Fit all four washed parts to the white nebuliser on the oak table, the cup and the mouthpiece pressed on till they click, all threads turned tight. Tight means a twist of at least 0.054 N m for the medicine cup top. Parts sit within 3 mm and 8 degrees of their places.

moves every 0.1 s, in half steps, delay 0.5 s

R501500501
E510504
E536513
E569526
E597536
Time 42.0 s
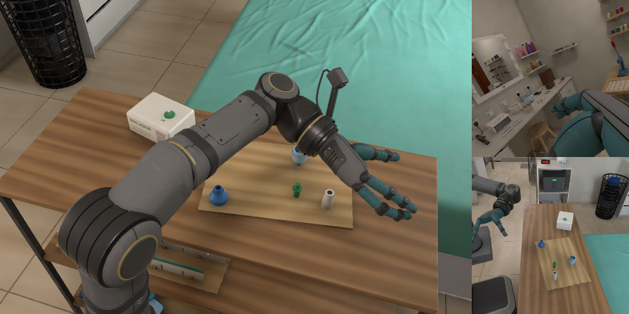C547 R555615348593535492493497400081t513490603i518589604m503590605e464600317

E608541
E599537
E570526
hold
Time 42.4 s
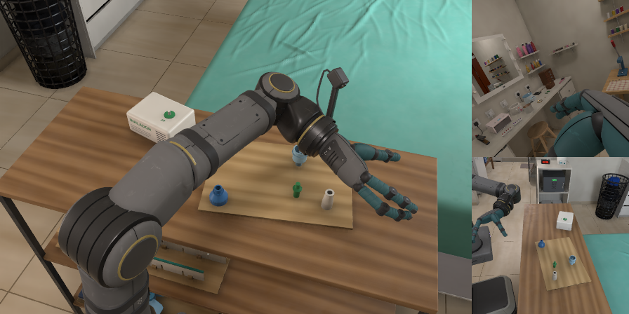C547 R556615348593535492493497400081t513490603i518589604m503590605e464600317

hold
hold
hold
hold
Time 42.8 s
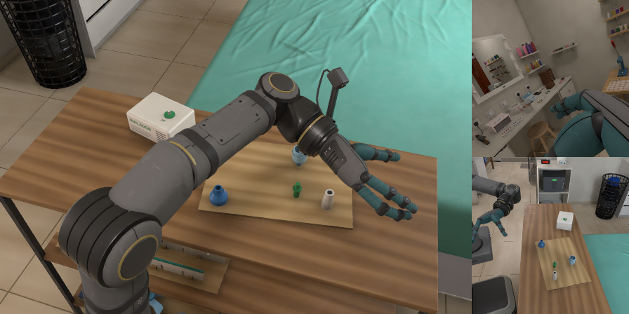C547 R556615348593535492493497400081t513490603i518589604m503590605e464600317

hold
hold
B502504498
B506513492
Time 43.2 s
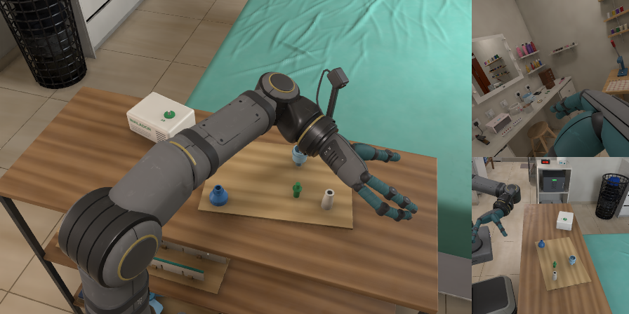C547 R556615348593535492493497400081t513490603i518589604m503590605e464600317

B512524485
B518535479
B523544473
B527551468
B529556466
B530558465
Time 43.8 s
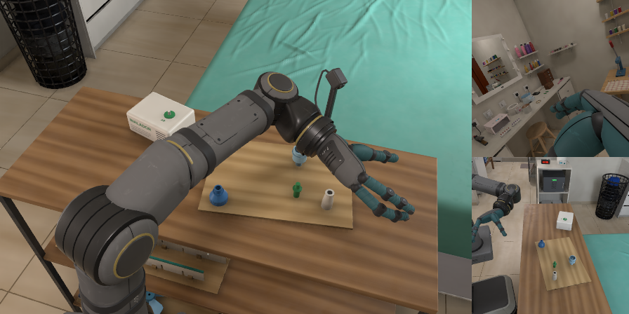C547 R552615348593535490491497401081t513490603i518589604m503590605e460600320

B529556465
R501500502 B528553467
B525548470
B521540475
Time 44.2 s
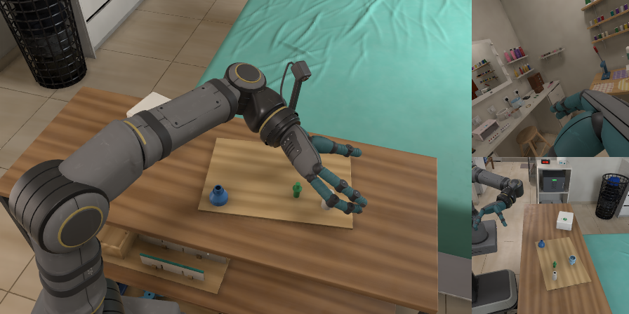C547 R536615352592535482482497402081t513490603i518589604m503590605e442600331

B515530481
B509519488
hold
hold
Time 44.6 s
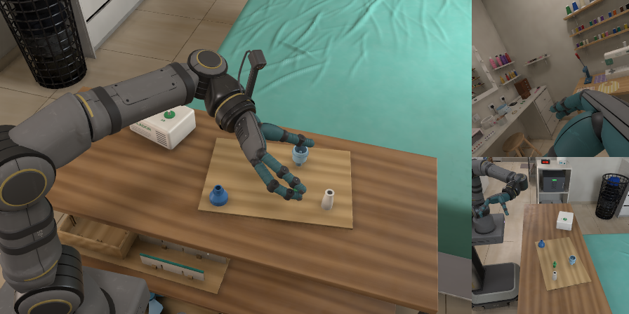C547 R519615358590535473472497404081t513490603i518589604m503590605e423600346

hold
hold
hold
hold
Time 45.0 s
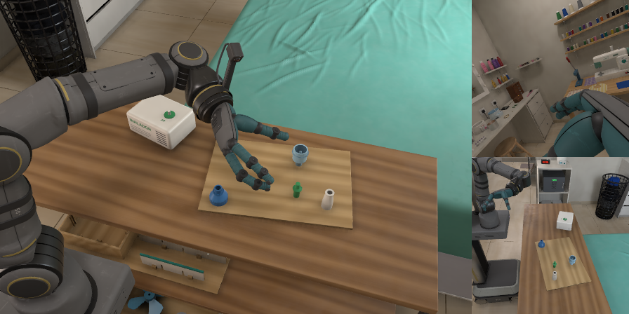C547 R512615360589535469469497405081t513490603i518589604m503590605e417600352

hold
Rm500499500
Ri498500500m500484499
Ri496500500m500463488
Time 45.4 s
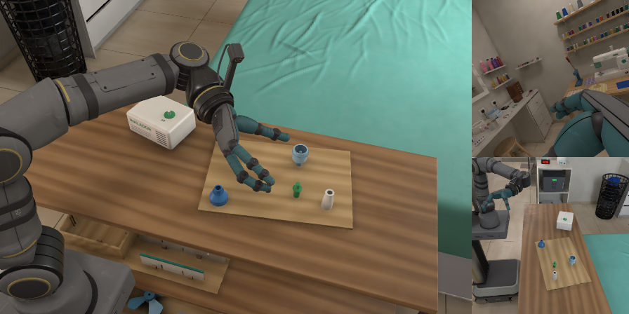C547 R513615360589535469469497405081t513490603i518589604m503590605e417600352

Ri496500500m501452468
Ri497500500m502463463
Rm501483472
Rm501496487
Rm500499494
Rm500500496
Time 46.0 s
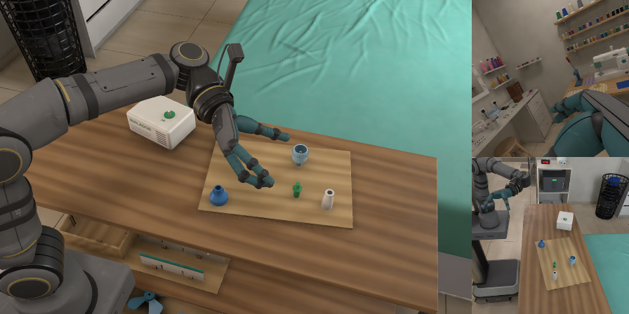C547 R513615360589535470469497405074t513490603i515589604m503563600e417600352

R504500503m500500497
R514502506500496496500
R534508514499488489500
R559514524498480483500
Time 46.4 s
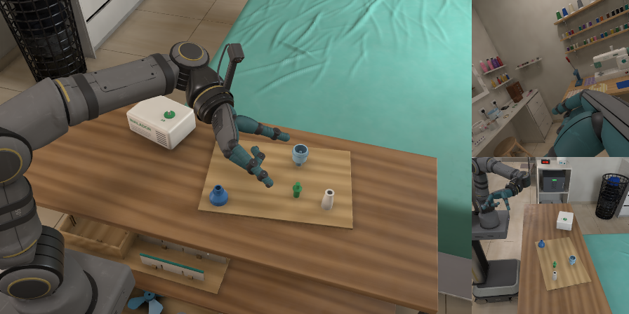C547 R513615360589535469469497405061t513490603i513589604m505537566e417600352

R580524541497470477500
R595534560496458473500e535508521
R602548585496446473500e536512531
R601562613495434476500e536516545
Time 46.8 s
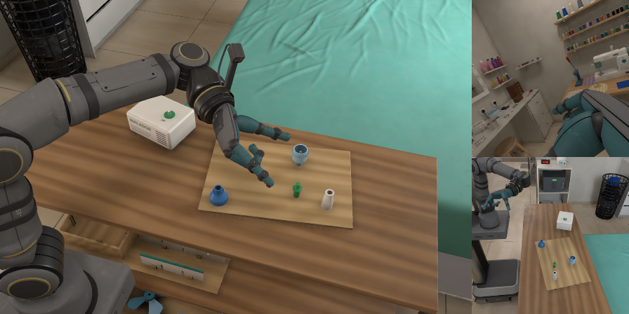C547 R514615360589534471470497405061t513489603i513589604m505537563e418600352

R592580635494424483500e533520553
R573600656493418495500e525524564
R544620666490414507500e515526571
R514634665485416519500e502528577
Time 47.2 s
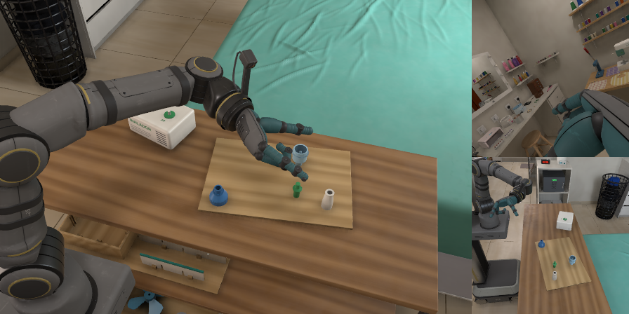C547 R529619368597520489489498401061t513489603i513589604m505537562e425602355

R486640648479422530500e487530578
R464638621475434539500e474530578
R449626590470448544500e462530572
R443606557468462543500e455528562
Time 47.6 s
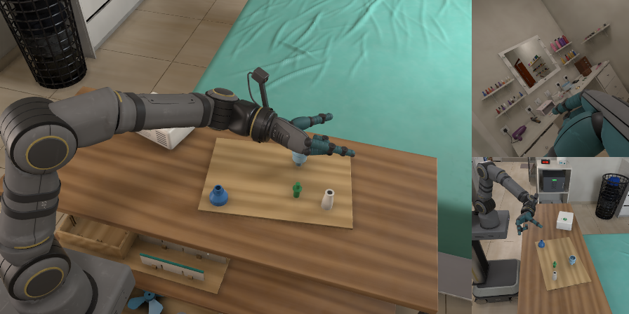C547 R545634394594512533533494406061t513489603i513589604m505537562e430606366

R444582530468476538500e452526553
R451558509469488531500
R459538498474494524500
R471522494479498517500
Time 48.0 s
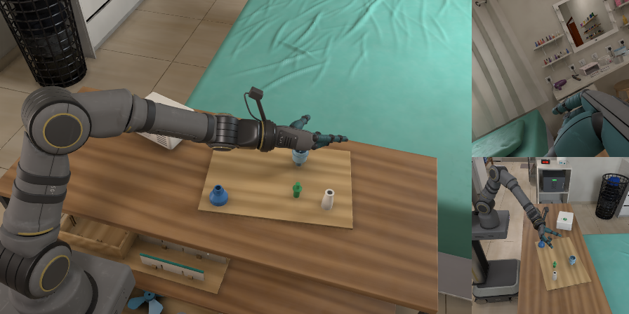C547 R542659421566533567573494432061t513489603i513589604m505537562e427612381

R484510495487500509500
R492504497e490506507
hold
hold
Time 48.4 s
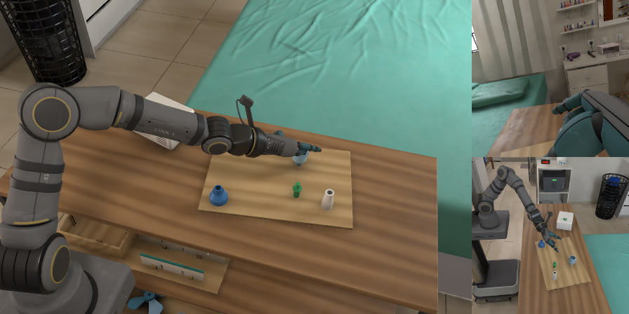C547 R531675426546559566582499443061t513489603i513589604m505537562e419616389

hold
hold
R507522514t500502501i500498501
R512546530501502502500t500507501i500493501
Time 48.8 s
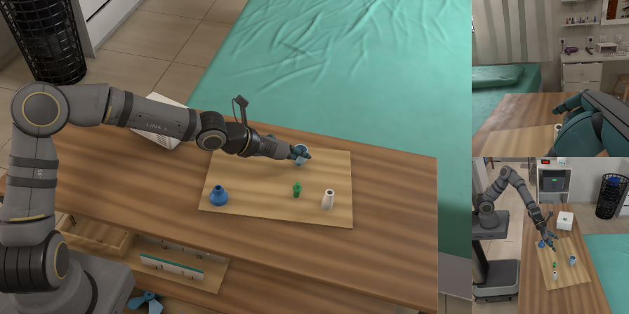C547 R528677425542567561583500444061t513489603i513589604m505537562e416617391

R517572547t500512501i500489501
R518586554498502501500t500509501i500492501
R517584552t500507502i500495501m500500499
R513570545500502500500t500497499i500502499m501500500
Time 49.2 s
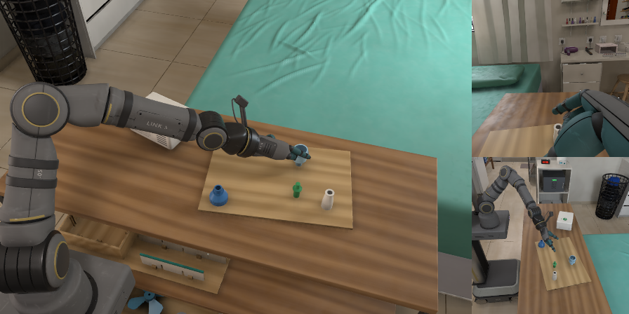C547 R528678426542567561583500444060t513490603i513589604m505537562e416618391

R509542527t500498498i500498499m501500500
R504520513t500499499i500500499m500500501
Rt500503500i500498500
R500500500t500502500i500498500m499500500
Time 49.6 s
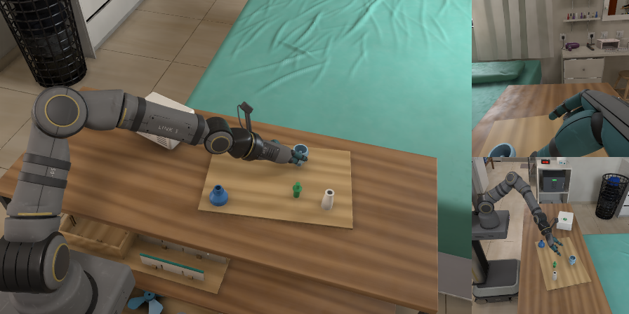C547 R531692435542567560582500443044t513501606i513578606m505537562e420629400

Rt500514501i500485500m500500498
Rt500501500i500499500m500500499
R503502501t500502500i500498500
R511514513t500498499i500505499m500500501
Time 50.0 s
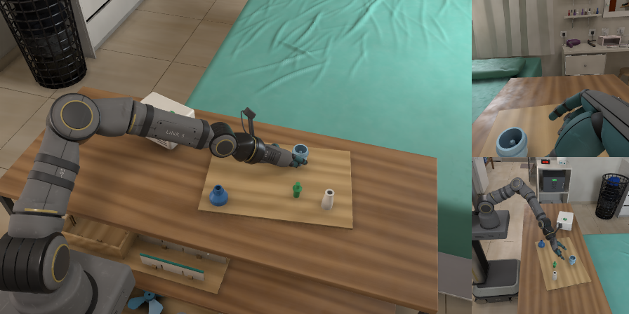C547 R532697438543567561582500442045t513499605i513577605m505537563e421635404

R520528526
R528540539
R532546547t500501500i500496500
R529540541t500505500i500493500
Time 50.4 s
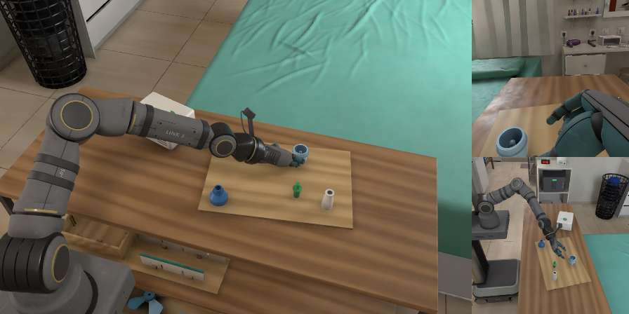C547 R532697438543567561582500442037t513505605i513572606m505537562e421635404

R523530533
R513516518i500495500
Rt500504500i500495500
Rt500504500
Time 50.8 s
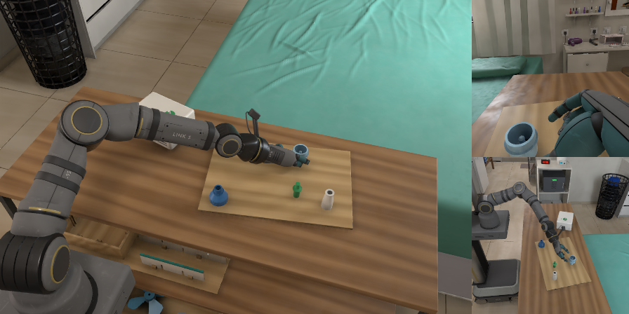C547 R537703444543567560582500442037t513505605i513573605m505537562e425645407

Rt500504500i500496500
Rt500504500i500496500
Rt500504500i500496500
Rt499500500i500501500
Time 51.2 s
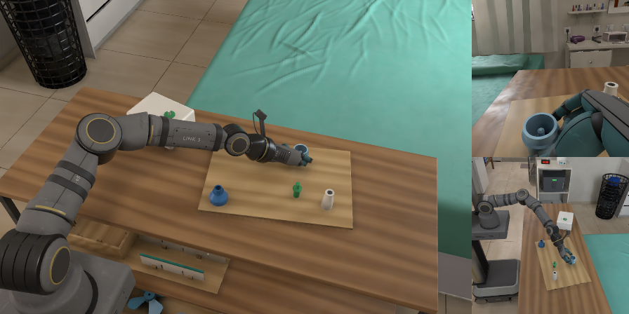C547 R540708449543567560582500442028t513510605i513565605m505537562e428653408

Rt500504500i500497500
Rt500508499i500493499m500500497
R500496500t501511498i501490498
R500482500
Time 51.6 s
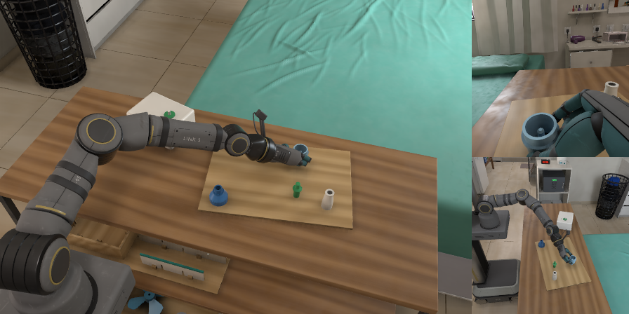C547 R540708449543567561582500442023t513514605i513561605m505537562e428653408

R500462500t500512498i501488498m500500497
R495434503
R485414505500496500500m500500497
R458416510500492500500t501511498m500500497
R428432518500486500500
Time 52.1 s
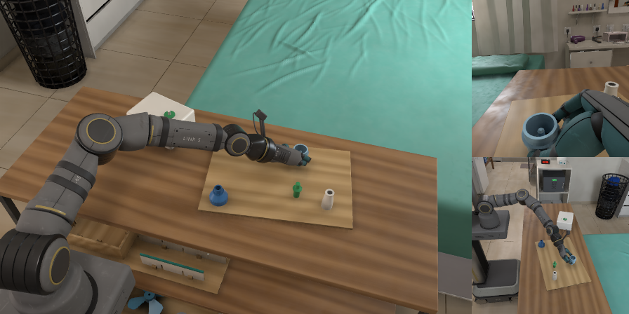C547 R540707449543567561582500442021t513515604i513561605m505537560e427652408

R405456525500482500500
R393470528500480500500m500500498
R390480530498478501500
R388480531498478501500
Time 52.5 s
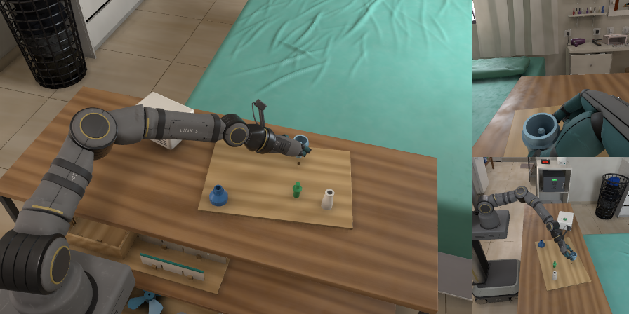C547 R538695449542567561582500443021t513515604i512560605m505537557e424643407

R388482531500478500500
R390480530500478500500m500501499
R390482530500478500500
R390480530498478501500
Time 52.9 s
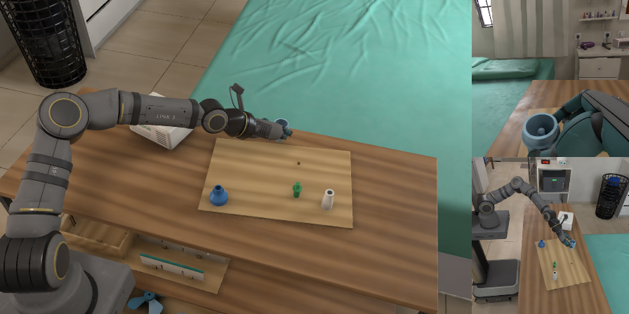C547 R521687454535567566588500453021t513515604i512560605m505537554e411631403

R388482531499478503500
R391480532501478502500
R391482532500478500500
R391484532500478500500
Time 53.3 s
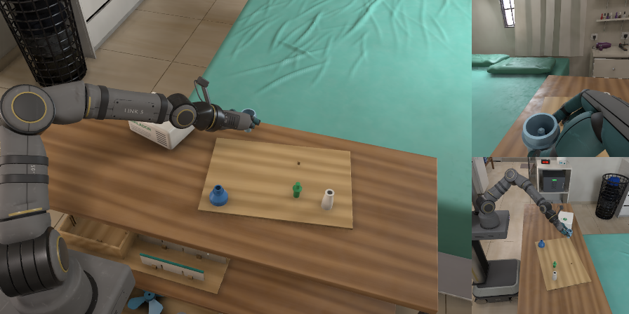C547 R500684459526567570594500465021t513515604i512560605m505537553e399624396

R390492530500480500500
R394496530500484500500
R408500526
R426500521
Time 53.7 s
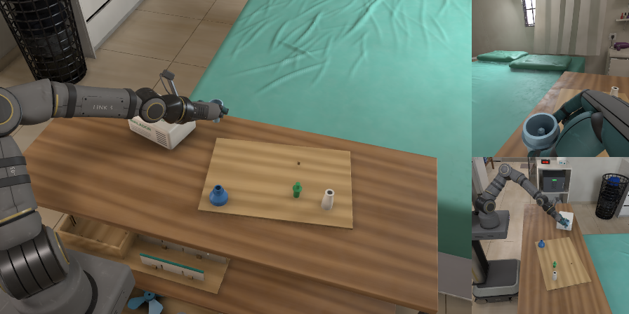C547 R480680465516567573598500478021t513515604i512560605m505538553e388620389

R457502512501498502500
R481500507
hold
hold
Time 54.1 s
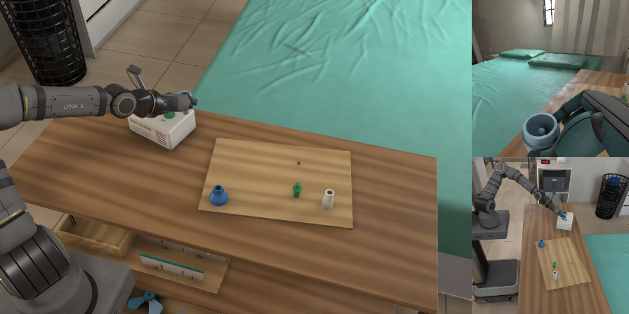C547 R460679470508567574599500490021t513515604i512560605m505538553e377622384

hold
hold
hold
R504500500
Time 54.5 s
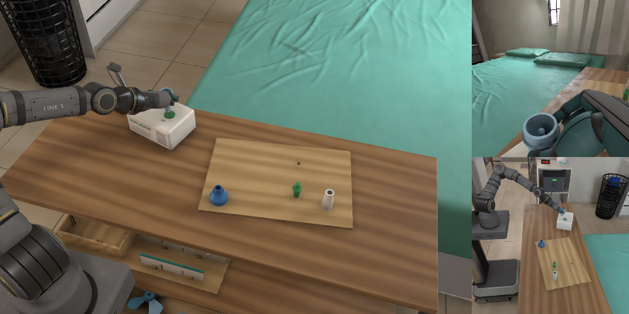C547 R452679473507567574600500491021t513515604i512560605m505538553e373625383

R506500499
Rt500511498
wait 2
R498510514
R494520529501500497500
R494526541
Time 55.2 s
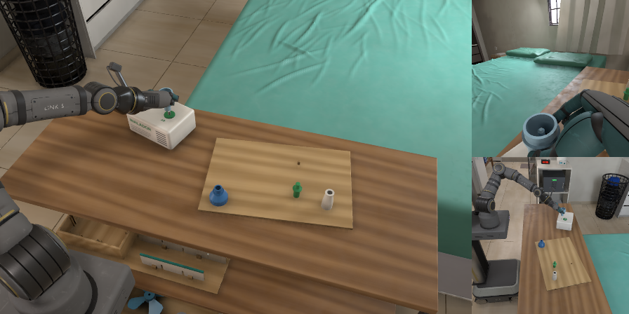C547 R452679473507567574600500491021t513515604i512560605m505538553e373625383

R494526541
R495524527502500499500
R499522512
R501516502
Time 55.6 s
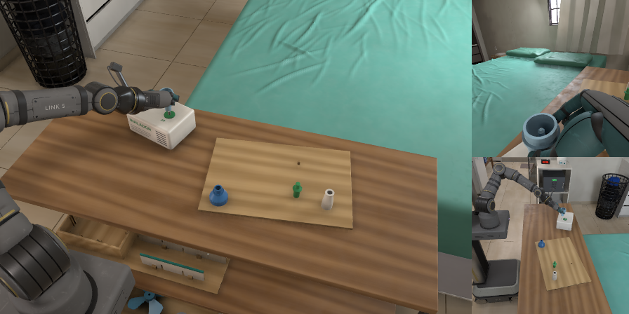C547 R452680475507567574600500491021t513515604i512560605m505538553e373627385

R502514499
R502512499
R502512499
R503512501
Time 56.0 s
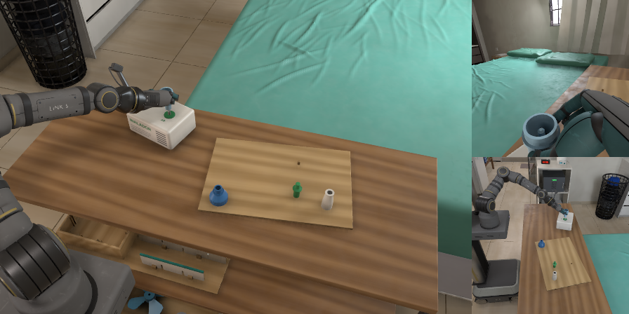C547 R451685480508566574600499491021t513515604i512560605m505538553e372633389

R503512501
hold
R502504499
hold
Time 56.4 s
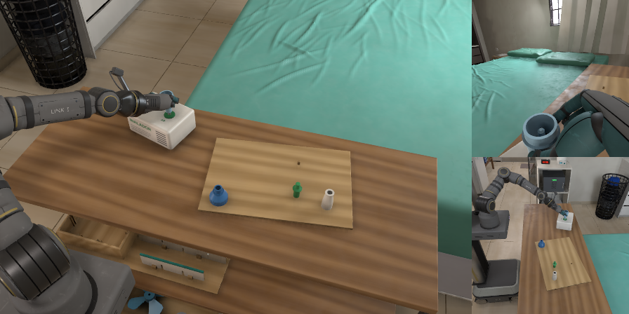C547 R451687480508566575600499491021t513515604i512560605m505538553e372633390

hold
hold
R502500499t500519496i503481494m500500501
R500504500t502530491i505471489
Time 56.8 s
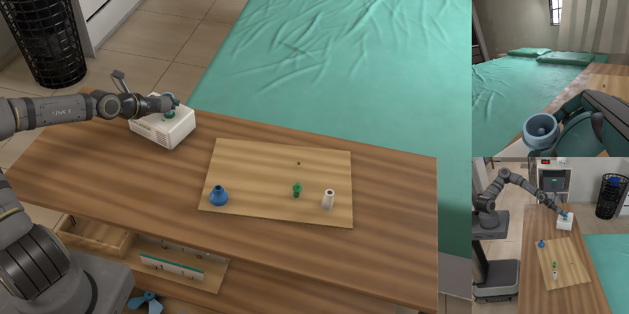C547 R451689480508566575600499491021t513515604i512560605m505538553e373634391

R500508500t502532489i505469487
R502512499t503534489i506469487
R502516499m500500499
R502520499
R501522502t501533488
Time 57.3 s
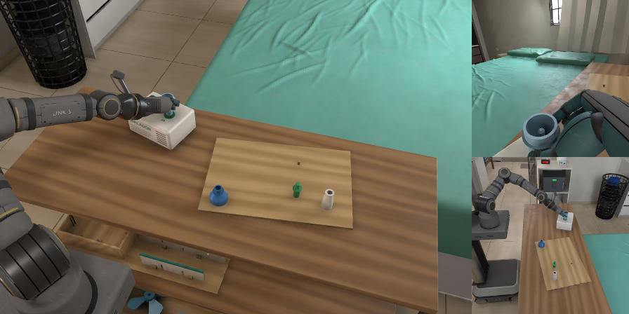C547 R451689480508566575600499491021t512515604i513559605m505538553e373634391

R501524502
R501524502
R501524502t501533488
hold
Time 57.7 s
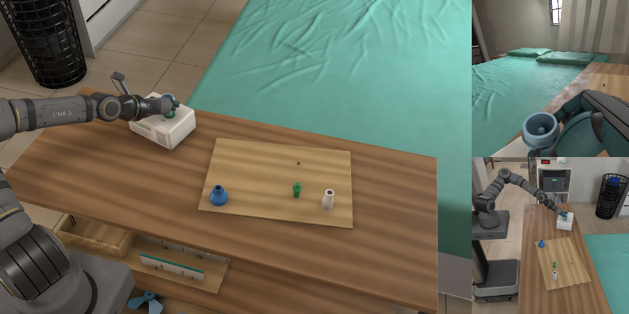C547 R451690480508565575600498491020t514516605i512559605m505538553e373634391

hold
hold
R502512504
R502504504
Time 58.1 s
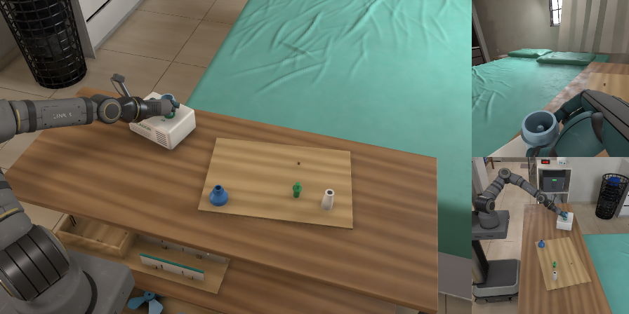C547 R451691480508565576600498491019t516517605i513559605m505538553e373635391

R502496504
R501490502
R503490501
hold
hold
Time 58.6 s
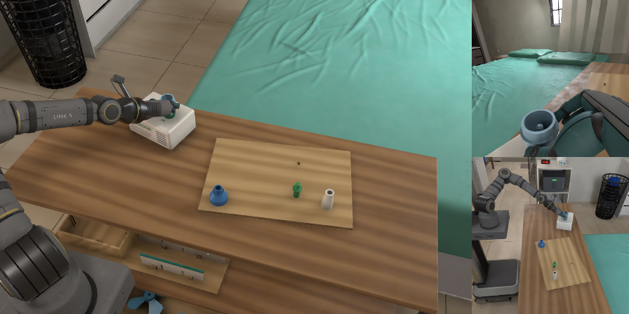C547 R451691480508565575600498491019t517517605i513559605m505538553e373635391

hold
R502498499500502500500t502517496i503483496
R502502499t501500500i500499500
Rt500499500i500501500
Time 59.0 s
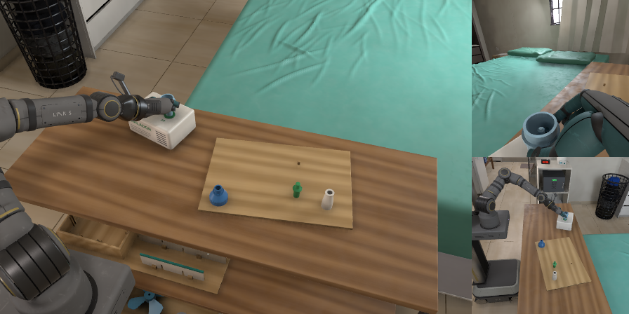C547 R451690480507566574600499491019t514517605i512560605m505538553e373634391

Rt500499500i500501500
R502502499500498500500t500499500i500502500
R501498497t500498500i500502500
R501484484t500493499i501508499m500499504
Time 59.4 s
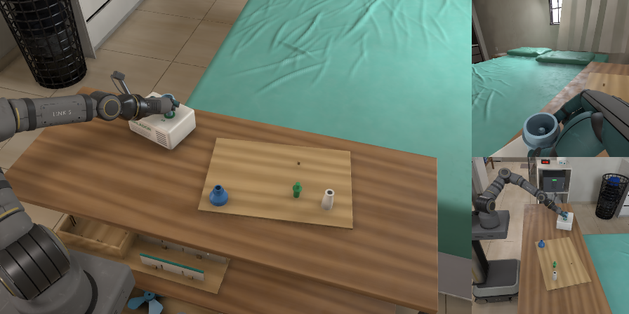C547 R451690480508566574600499490021t514516605i512560606m505538553e372635391

R500468469t500489500i501513500m500500505
R505448446t499490500m500500505
R516440429500504500500t499494500m500500505
R544452422500510500500m500500504
R571474422499518503500t500504500i500498500m500499504
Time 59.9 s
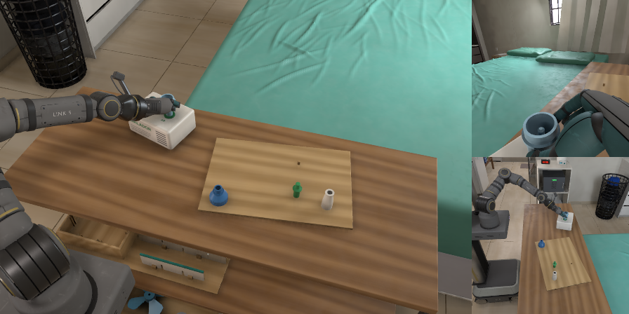C547 R451690480508566575600499491025t514513605i512563606m505538553e372633390

R591494426499524503500t500509500i500492500
R596506428498530501500t500512500i500489500
R594514429498532501500t500511500i500489500
R594520429498534501500t500509500
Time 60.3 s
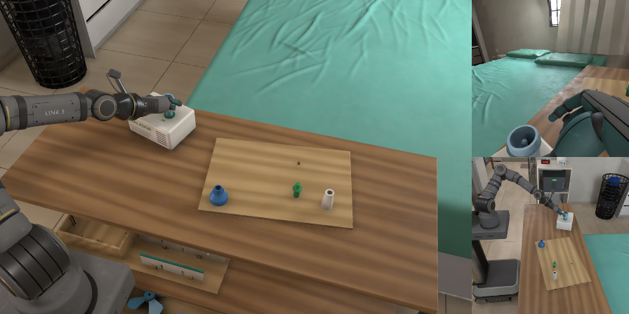C547 R452681470509566575599499490041t513503605i513575606m505537559e372625382

R595524431498534501500t500505499i501492499
R595526431498532501500t500498500i500497500
R595526431498532501500t500501500i500498500
R595526431498532501500t501510498i501490498m500500499
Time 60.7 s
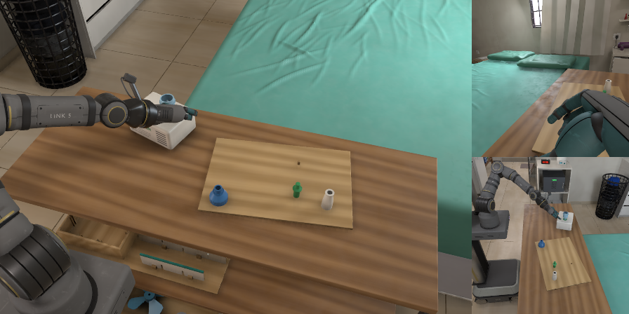C547 R468680457519567572597499475027t513512605i513567606m505536562e376623383

R595526431498534501500t500501500i500499500m500501500
R593526432498532501500t500504499i500495499
R593528432498532501500t499497501i499505501m500500501
R593530432498532501500
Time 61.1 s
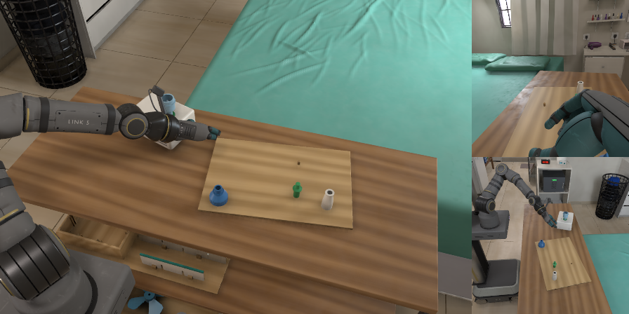C547 R485684444533567566590500456019t513517604i513560605m505536562e382626391

R592532432498530501500
R590532433498526501500
R578530441500518500500
R564524453500510500500
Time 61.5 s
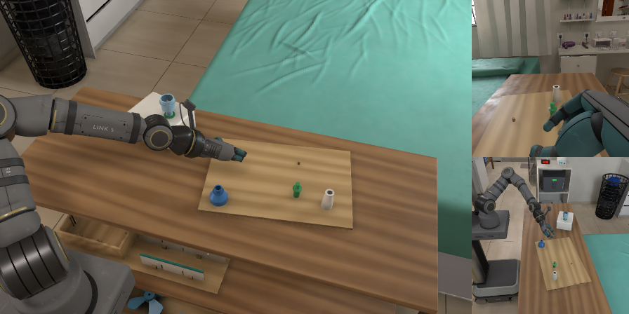C547 R503689431545568558579500439013t513521604i513556605m505537562e391631399

R539516472
R518506487500502500500
hold
hold
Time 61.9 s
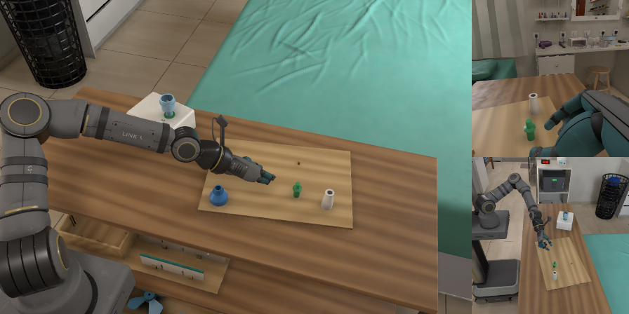C547 R519695419554569548567500426016t513519604i513559605m505537563e404637405

hold
hold
hold
hold
